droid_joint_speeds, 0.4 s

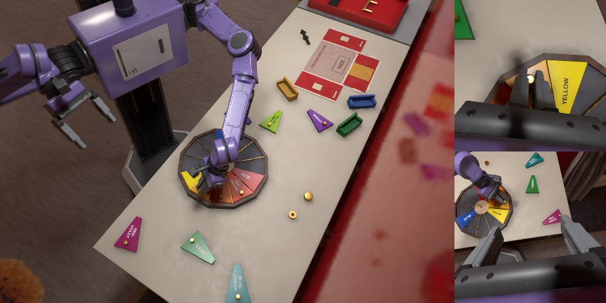R joints 152 93 73 140 68 105 -4, 387 -273 371, 61 19 -77, 36 -93 5, 94. L joints 97 4 60 62 119 65 -84, 549 -77 61, -12 -40 -91, -96 28 1, 12. Torso joints 712. Base. Camera 979 -298 1029, -43 33 -84, 60 80 0

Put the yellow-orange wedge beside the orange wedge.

[0.00, 0.00, 0.00, 0.00, 0.00, 0.00, 0.00, 0.00, -0.04, -0.01, -0.01, -0.02, -0.01, -0.03, 0.00, 1.00, 0.000, 0.000, 0.000, 0.000]
